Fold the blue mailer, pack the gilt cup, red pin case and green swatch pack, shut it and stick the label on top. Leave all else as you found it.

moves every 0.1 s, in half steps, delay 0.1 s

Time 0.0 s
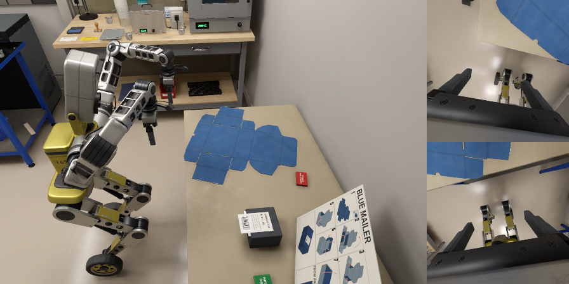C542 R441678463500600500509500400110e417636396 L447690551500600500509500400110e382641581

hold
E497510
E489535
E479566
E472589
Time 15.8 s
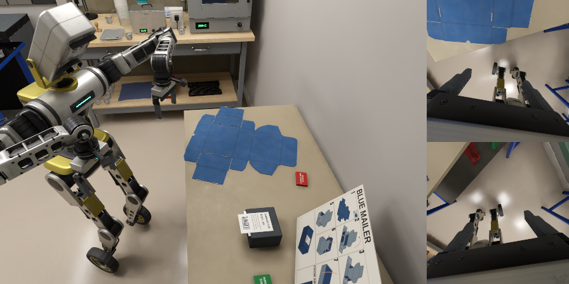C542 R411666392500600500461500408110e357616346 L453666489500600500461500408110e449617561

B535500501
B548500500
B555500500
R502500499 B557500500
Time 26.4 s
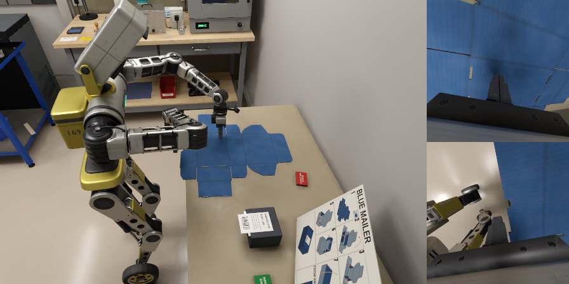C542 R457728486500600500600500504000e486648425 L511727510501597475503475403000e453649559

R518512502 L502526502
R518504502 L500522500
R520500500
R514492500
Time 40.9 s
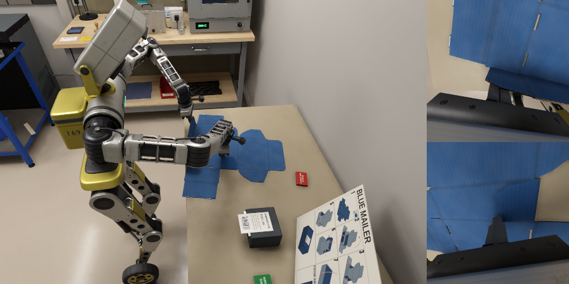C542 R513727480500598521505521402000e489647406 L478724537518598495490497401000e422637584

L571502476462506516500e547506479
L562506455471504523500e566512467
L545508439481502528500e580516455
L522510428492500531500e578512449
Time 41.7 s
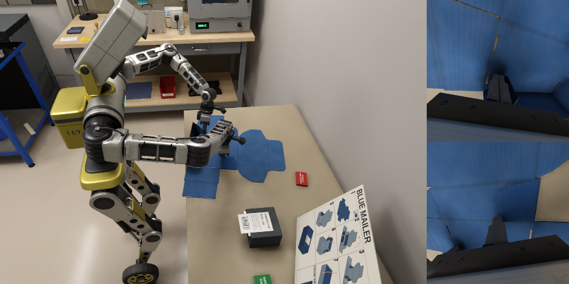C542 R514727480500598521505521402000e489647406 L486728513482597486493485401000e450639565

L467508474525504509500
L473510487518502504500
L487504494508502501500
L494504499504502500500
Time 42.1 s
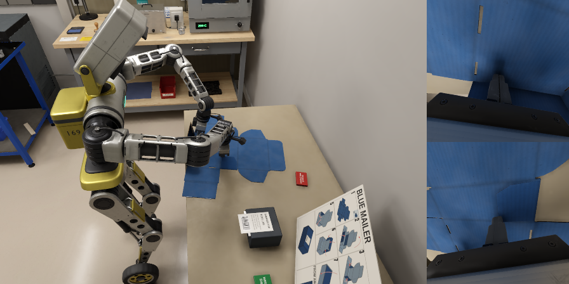C542 R514727480500598521505521402000e489646407 L482729511479598497492495400000e454637560

hold
hold
L506502503496498500500
L526502515482496498500
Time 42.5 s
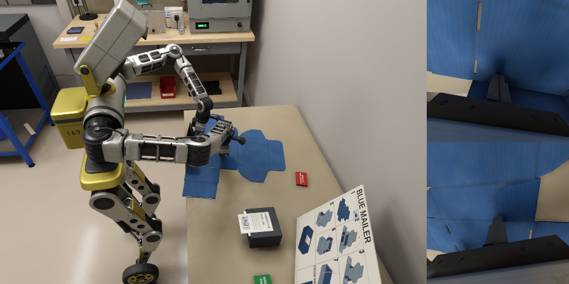C542 R514727480500598521505521402000e489646407 L482729511480598496492494401000e454637560

L547502532469496492500
L551502550466496484500
L539502565470496476500
L518498571483498472500
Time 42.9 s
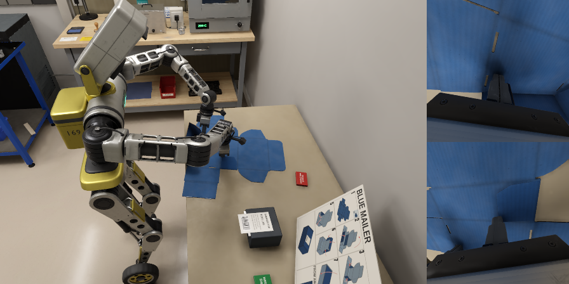C542 R514727480500598521505521402000e489646407 L490729520490596475493474404000e444641570

L510496570495500471500
L540494559508500483500
L579494551521500496500e540494470
L602494544526500503500e573490442
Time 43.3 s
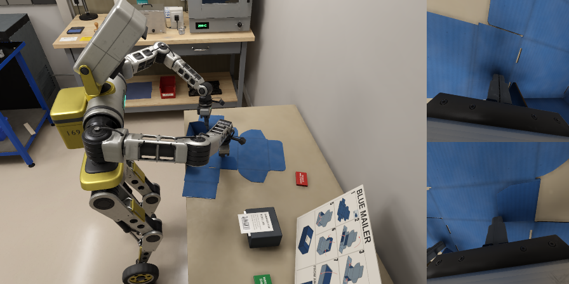C542 R514727480500598521505521402000e489646407 L499727533503598479490479403000e440641574

L604496544528498505500
L603496546528498503500
L598498541524500503500
L562514521516500502500
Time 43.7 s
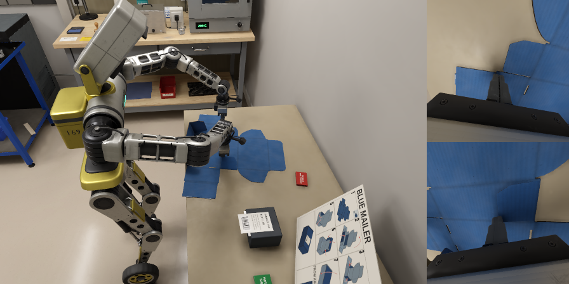C542 R514727480500598521505521402000e489646407 L522726543500600498490499400000e455643558

L522530499
L503528488
L502514484
L500506484
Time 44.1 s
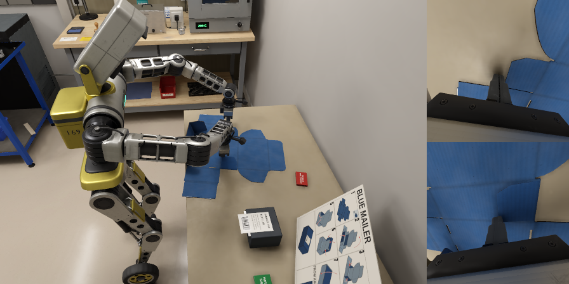C542 R514727480500598521505521402000e489646407 L522730541500600500491500400000e458646553

L500502484
L501494488
L501484488
L500468486
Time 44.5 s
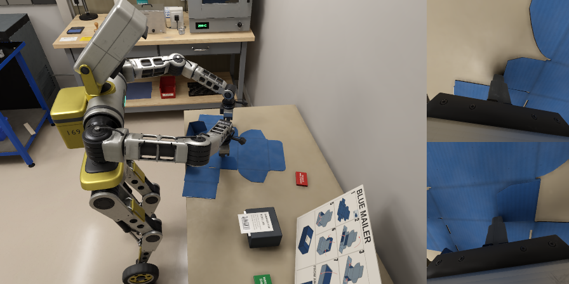C542 R514727480500598521505521402000e489646407 L522729540501600501491501400000e458645553

L500458480e501470506
L499454470494500501500e502466504
L499456460490500503500
L498464451484500502500
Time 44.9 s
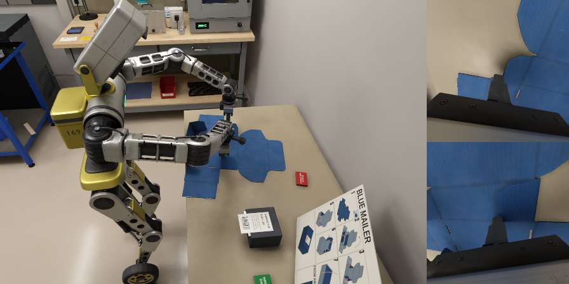C542 R514727480500598521505521402000e489646407 L522719536500600499491499400000e457638555

L496474443480500502500
L497492437477500503500
L496508433477500503500
L495522435477500503500
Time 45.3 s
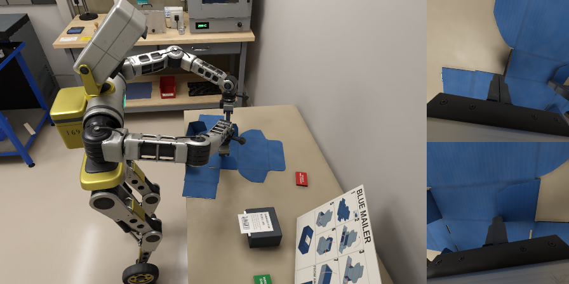C542 R514727480500598521505521402000e489646407 L521715524498599485491485402000e457639555

L497528439478500501500
L496542445478500501500
L497548453480500502500e508536485
L498548468486500502500
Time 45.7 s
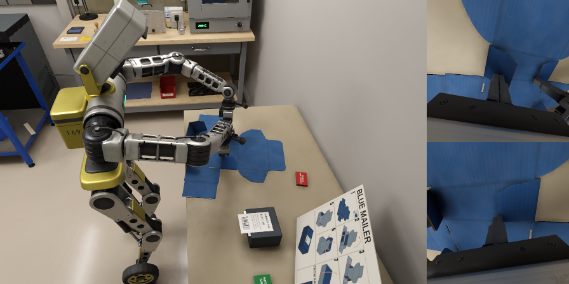C542 R514727480500598521505521402000e489646407 L520723512497595469491469405000e458646553

R500518498500502502500 L501540478
R500510498500516502500 L501526488498500500500
R500498498500528502500 L502508496
R501478492498522502500 L501474506508500499500
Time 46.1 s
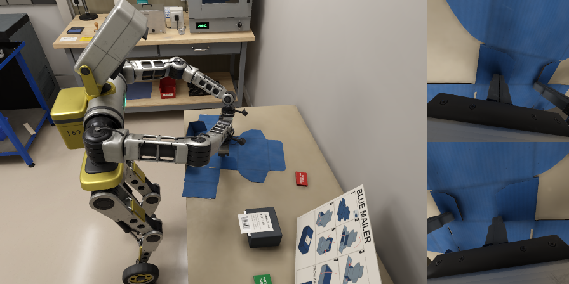C542 R514727480502598521495521402000e489646406 L519728509497594467491466406000e459649551

R500458484496510502500 L504440517518500498500
R501442472492502501500 L504420537527500497500
R500440462488500503500 L504422549530500497500
R515442453486500502500 L507434541528500501500
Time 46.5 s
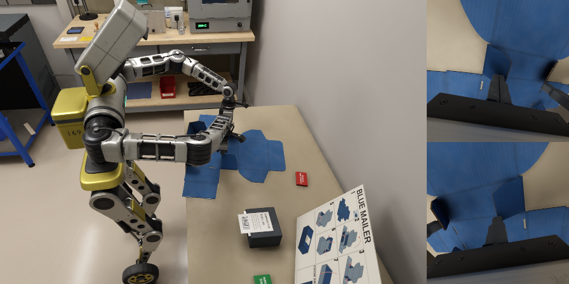C542 R514716474502599515490515402000e490639402 L520713516499599483491483402000e458638554

R530450445484500502500e500460486 L511446523524500505500e515454474
R545466439482500502500 L513454512519500506500
R549484441480500502500 L513458510518502504500
R532496463486500502500 L507476507512502503500
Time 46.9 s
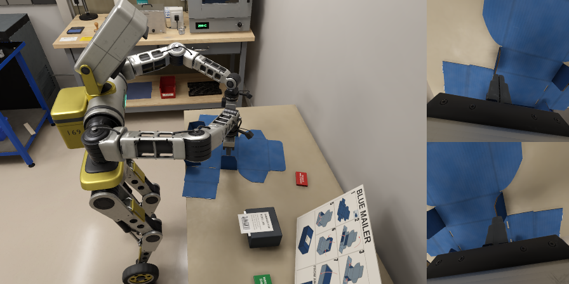C542 R522708462500600502490502401000e490633400 L523703519496600499491498400000e461630548

R512498487
L500500500
L500500500
hold
hold
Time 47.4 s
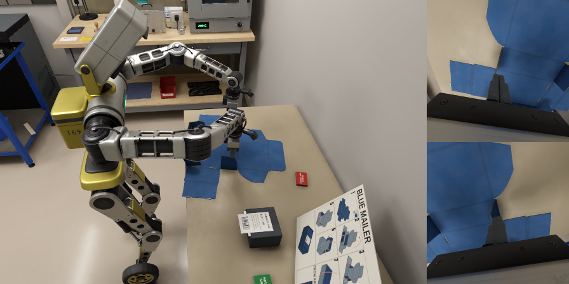C542 R523708460500600500490500400000e490633400 L523701520495600501490500400000e462629547

L498500500
hold
L498500500
hold
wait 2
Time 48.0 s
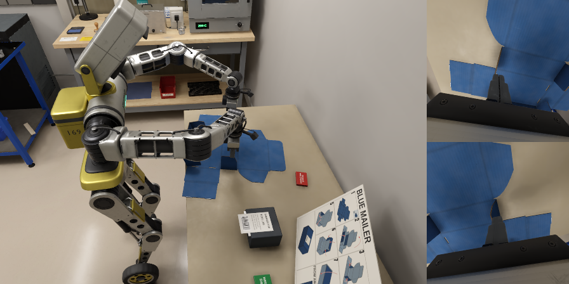C542 R523708461500600500490500400000e490633400 L523701520495600501490500400000e461629548

R498510498500500500530
R498526498
R498554498
R500576500
R499588492e498542514
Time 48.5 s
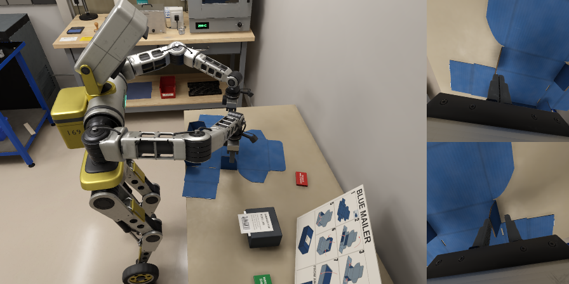C542 R523713462501600502491502400032e490637401 L522701520495600501490500400000e461629548

R497602477494502503467e498548514
R502544498e499520510
R496514500
hold
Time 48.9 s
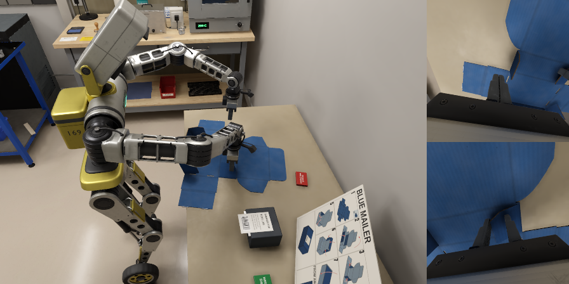C542 R523726460500600499490499401029e489643404 L522701520495600501490500400000e461629548

hold
hold
hold
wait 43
R498510498502500500500 L502502500500500500530
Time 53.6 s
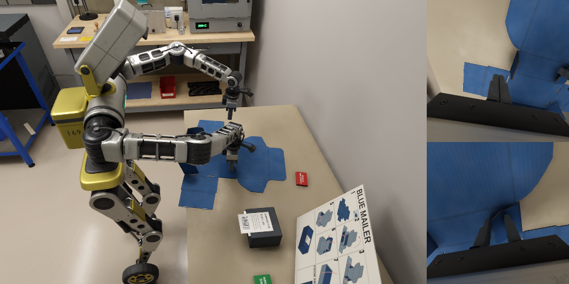C542 R523726460500600499490499401029e489642404 L523701520495600501490500400000e461629548

R496506500501500490500 L502502498502500502500
R494500499501498478500 L502502498501500506500
R490494499498498464500 L502502498501500508500
R488490499497500453500 L502502498499500506500
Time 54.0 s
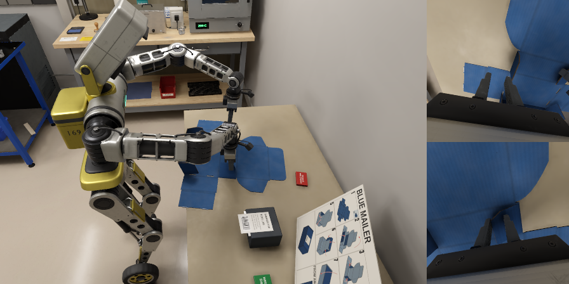C542 R523724460516599496490498401024e490638402 L523702520491600501490500400030e463630545

R484486500498500445500 L504502498501500506500
R480484502497500441500 L504502498501500506500
R477486503497500441500 L502502498501500506500
R479486504498500443500 L502502500499500506500
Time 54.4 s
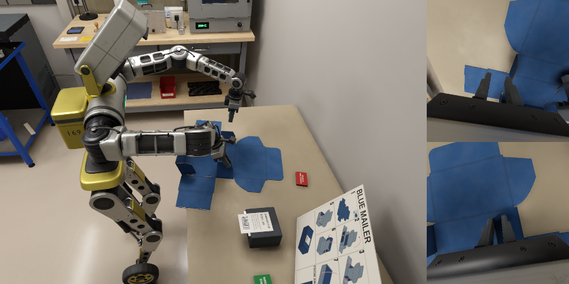C542 R519720460554584492490498401015e490633405 L524702519487599502490500400030e464632542

R481490504499498452500 L504502498499500506500
R483494504500500464500 L502508498501500506500
R488498503500500480500e498544498 L496540500
Re500536482 L488572503
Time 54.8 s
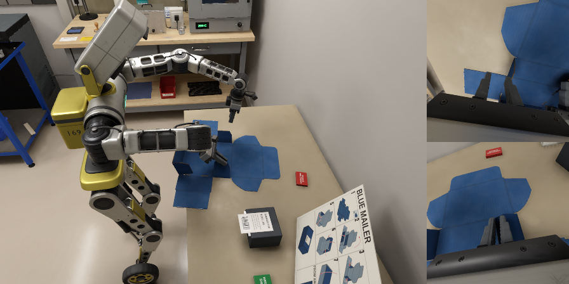C542 R516718461575566492490499400010e490639410 L524705519483599502490500400030e466634538

L486582502
L488572503500500502470
L496538502500500500500
L498514498
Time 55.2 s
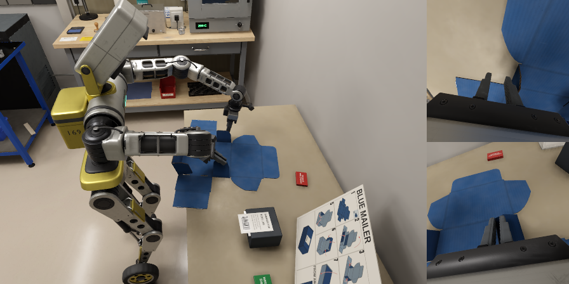C542 R516718461575565492491499400010e490640409 L521719519483598502490500400000e465642538

L500502500
R500504498502502500510
hold
hold
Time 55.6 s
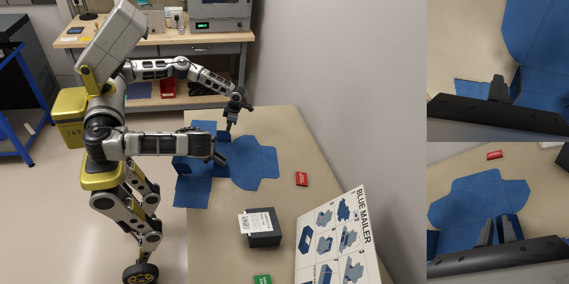C542 R516719461575566492490499401020e490641409 L521720519483599502490500400000e465642539

hold
R500490500
R494450501e503462492
R482412502502500504520e500438484 Le500502500
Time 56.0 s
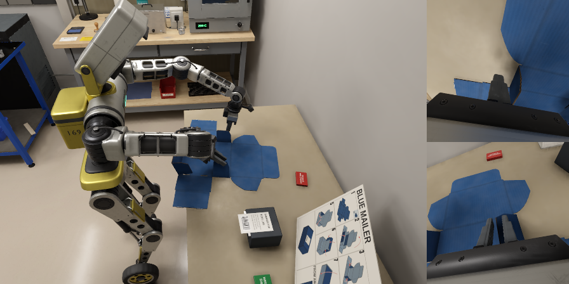C542 R515712461575566492490500401021e490638408 L521720519483598502490500400000e465642539

R451416504502500516500e498442480 L498498502499500492500e494486521
R423448505503500529500e498462484 L494498501500500484500e483468544
R414480508502500534500 L490496503497500471500
R418500509502500534500 L484496502496500461500
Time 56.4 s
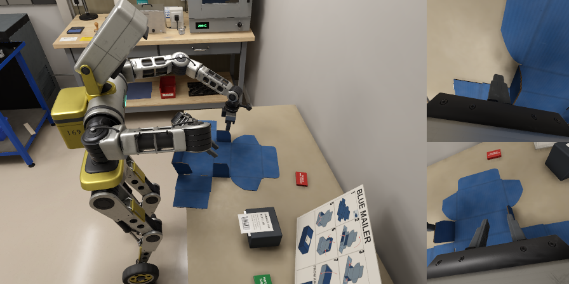C542 R500702462560580494490500400040e489629404 L520719520498600501490501400000e462637547

R418534509503500543500 L481496504496500451500
R418570509506500555500e502544486 L478496501494500447500
R443586506505500545500 L474500499494502447500e446488568
R475584503502500520500 L476502499494502449500e444516564
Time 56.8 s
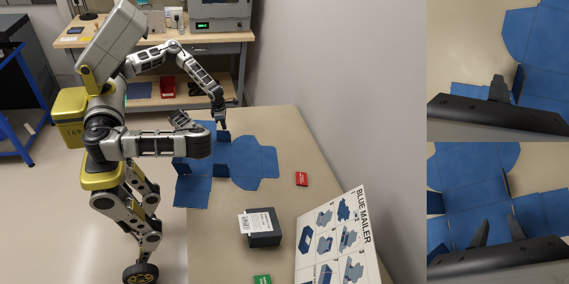C542 R486716464533594496490500400040e490637402 L515719520536593498490501401000e451631563

R494574501 L480504498493500455500
R498560502500500500496 L486502498494500463500
R512542497 L492504499497500477500
R533526496502500500491 L498502500499500490500
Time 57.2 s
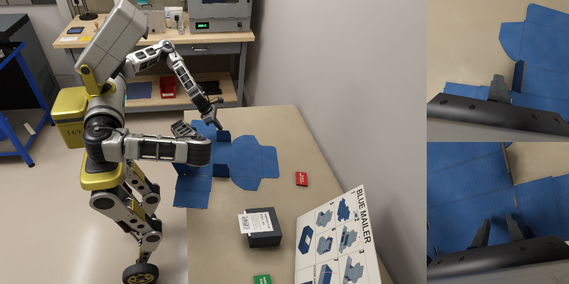C542 R487727464532595496490499400026e489645404 L512719520556583494490500400000e442637572

R545516495
R545512495500500500474
R533508496
hold
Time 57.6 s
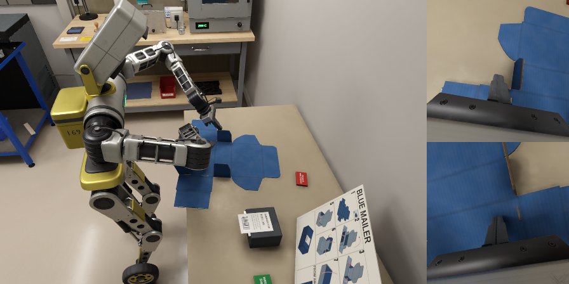C542 R494729463532595497490500400000e489645401 L512719520556582495490500400000e442638572

R508512497
R504518498 L502500500500500500518
R504520498
hold
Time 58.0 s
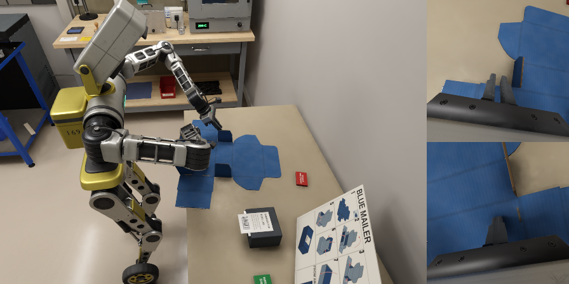C542 R495729463532595497490500400000e489645401 L512719520557582495490500400018e442638572

hold
hold
L492488501
L479468504
L469452505
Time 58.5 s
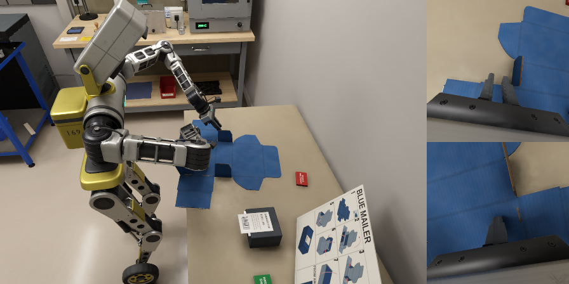C542 R495729463532595497490500400000e489646401 L510716520557582495490500400018e440636574

L463446506500500502482e465464524
Re500504504 L470452535502500516500e463456520
L477466574506500535500e462464520
L485482597505500547500
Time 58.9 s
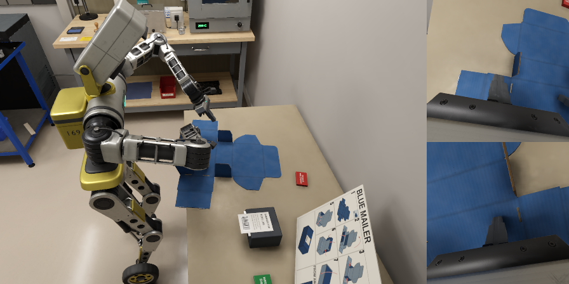C542 R495729463532595497490500400000e489645402 L503706528547588497491501400000e432629579

L486496601504500549500
L493516596503500543500
L500540591502500532500
L504560589501500524500
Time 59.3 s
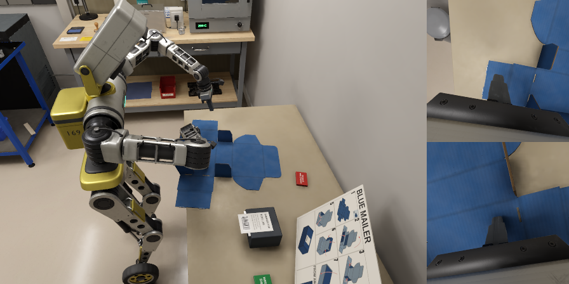C542 R495729463532595497490500400000e489645402 L500710551516599499490500400000e430628580

L506568587502500520500
L506572585504500521500e532532484
L509574584504500521500e539534478
L507554563502500514500
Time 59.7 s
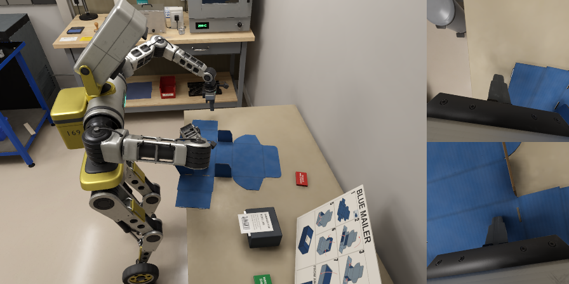C542 R495729463532595497490500400000e489645402 L501723567503600500490500400000e436635576

L503526530
hold
hold
hold
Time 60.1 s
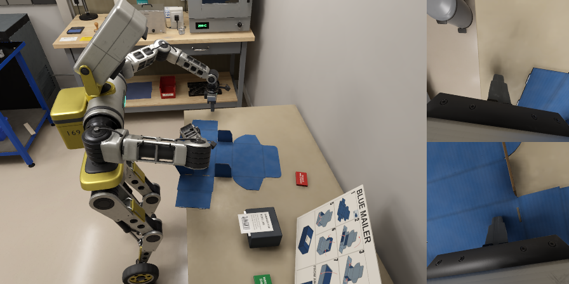C542 R495729463532595497490500400000e489645402 L501726570501600500490500400000e438638575

hold
L504504502500500502500
L506504503
hold
hold
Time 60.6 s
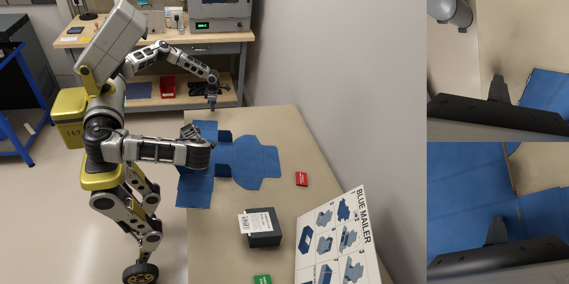C542 R495729463532595497490500400000e489645402 L502726571500600500490500400000e438638575

R506520499 L502496498500500500532
R513516506500498500500 L502466496
R522514515500494500500 L505438491
R539514527500490500500 L511436473500496502500
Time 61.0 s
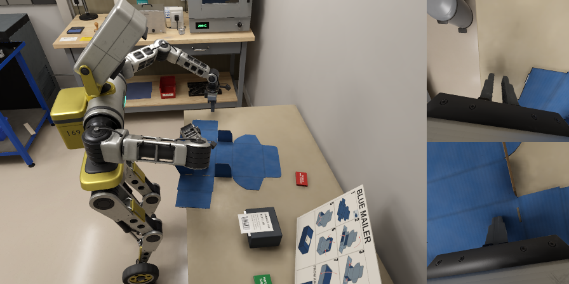C542 R496729464532595497491500400000e489645402 L502721570500600500490500400032e437635576

R550514536500486500500 L517450456500492502500
R557514543502484498500 L523462440500490502500e524474481
R556514541500484498500 L526468433500488504500
R502502500500500500510 L502502500500500500500
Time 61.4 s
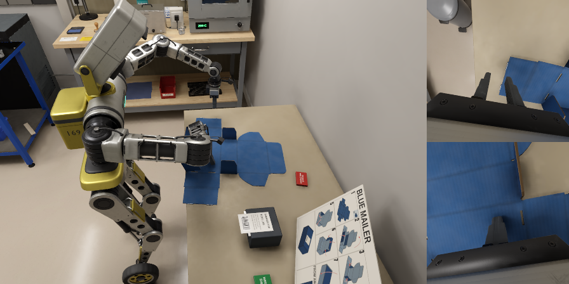C542 R504729470532595499500499400000e489645406 L506711560499600500496500400032e441629573

R500502500500500500505
hold
R500502500
hold
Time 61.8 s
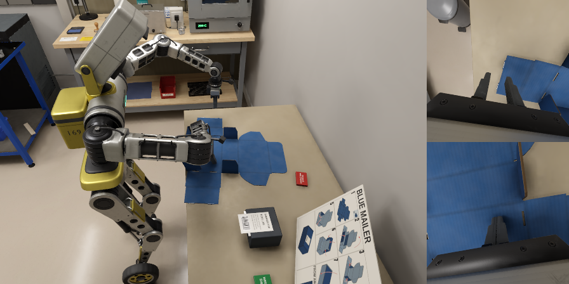C542 R504729470532595499500500400000e489645406 L505712562500600500495500400032e439631574

hold
R500458498500500500534 L515492455500500502500
R502418496500500502500 L531480407
R516406486501504510500 L540474382500502504500e561488445
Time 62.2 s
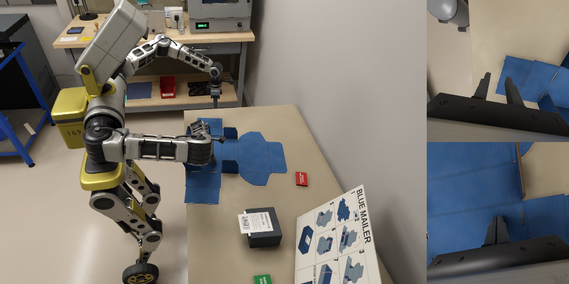C542 R504723470532595499500500400029e490640404 L507710556499600500495500400032e444630571

R527422473502506520500 L537476386e559484438
R547444461503508529500 L539476388500500504500
R562466451502508534500 L537476387502500504500
R575488446500504532500 L539478386
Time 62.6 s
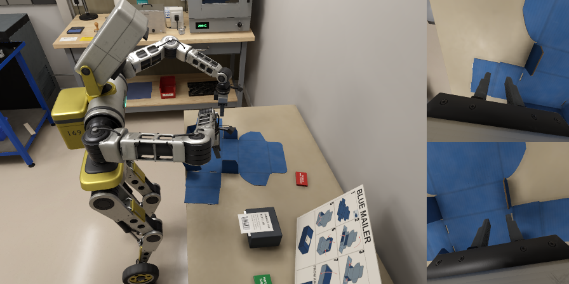C542 R512708463516599500495500400034e489635395 L516705531496600500495500400032e456628556

R574502452501500526500e499510494 L536480393500502502500e545498421
R546506469500500514500 L522486434
R517502490
R500502500500500500500 L500500502
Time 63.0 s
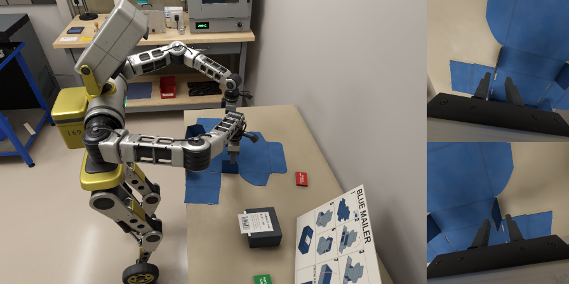C542 R524708455500600500494500400034e489637394 L522701513495600501494500400032e462628545

hold
hold
hold
R500500502
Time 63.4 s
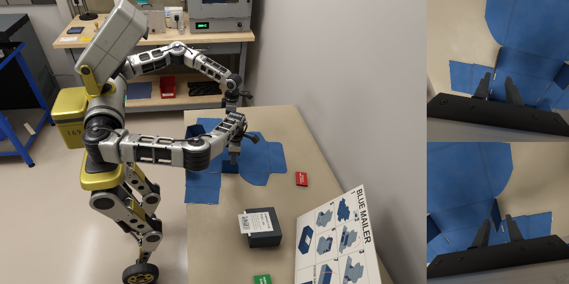C542 R524708455500600500494500400034e489637394 L521701513495600500494500400032e462628545

hold
L498500500
hold
hold
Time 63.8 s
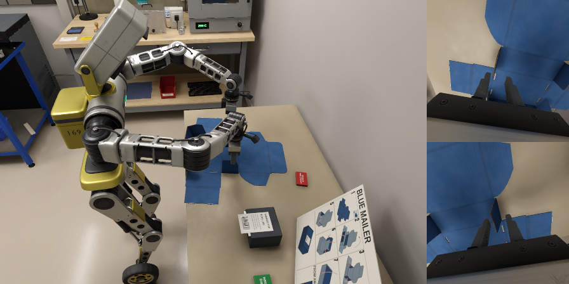C542 R524708455500600500494500400034e489637394 L521701513495600500494500400032e462628546

hold
R496518504500500500508
R494536503
R494542497
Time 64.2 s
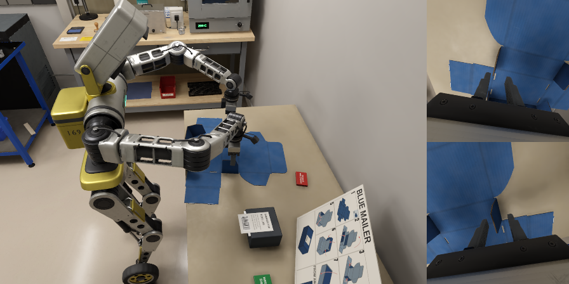C542 R523713456500600500494500400042e489639395 L521701513495600500494500400032e462628546

R500534486
R498522468
R497510453
R498510447
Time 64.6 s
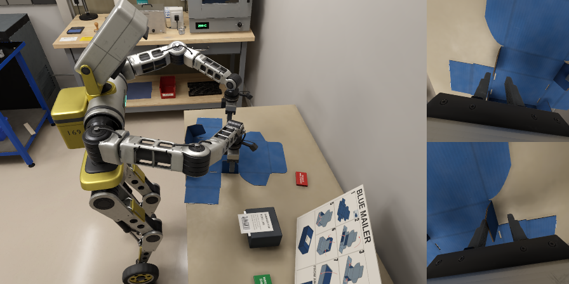C542 R522717448500600500494500400042e488641390 L521701513495600500494500400032e462628546

R498516451
R496522461e493502473
R497522471
R500514486
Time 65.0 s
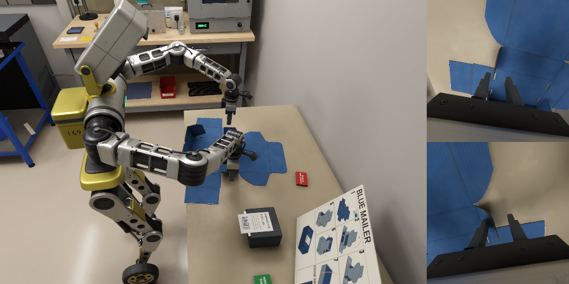C542 R522721441500600500494500400042e486642383 L521701513495600500494500400032e462628546

R500504498
R502490518
R502480538
R504494555
